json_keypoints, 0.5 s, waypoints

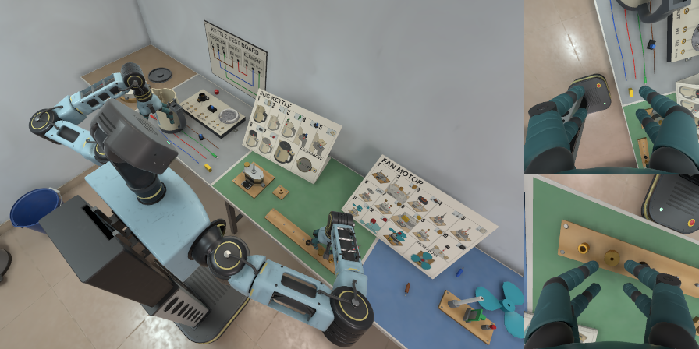R 402 -377 58, 0 0 -100, -34 94 0, 33, tips 18 -25 131, 19 25 131, -19 24 131, -19 -24 131. L 291 401 270, 7 -6 -100, 96 -26 8, 72, tips 19 44 131, 19 -44 131, -19 -44 131, -19 44 131. Base. Camera -11 -386 1020, 43 35 -83, 66 -76 2
{"right": {"points": [401.5, -377.1, 177.6, 410.8, -402.0, 57.7, 392.7, -352.2, 57.6], "thumb": [18.4, -24.6, 130.8], "index": [18.6, 24.6, 131.2], "middle": [-18.6, 24.5, 130.8], "ring": [-18.6, -24.4, 130.9]}, "left": {"points": [283.0, 408.0, 389.7, 335.5, 389.3, 273.9, 247.1, 413.4, 266.4], "thumb": [18.6, 44.2, 130.8], "index": [18.6, -44.0, 131.4], "middle": [-18.6, -43.9, 131.4], "ring": [-18.6, 44.2, 131.4]}, "base": [0.0, 0.0, 0.000]}

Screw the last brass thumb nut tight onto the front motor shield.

{"right": {"points": [401.3, -376.5, 148.3, 410.5, -401.2, 28.3, 392.5, -351.7, 28.3], "index": [18.6, 24.7, 131.2], "middle": [-18.6, 25.0, 130.8], "ring": [-18.6, -24.2, 130.9]}, "left": {"points": [282.8, 408.1, 389.7, 335.5, 389.3, 274.0, 246.8, 413.5, 266.4], "thumb": [18.6, 44.2, 130.7], "index": [18.6, -44.9, 131.3], "middle": [-18.6, -44.8, 131.3], "ring": [-18.6, 45.0, 131.2]}, "base": [0.0, -0.2, 0.000]}
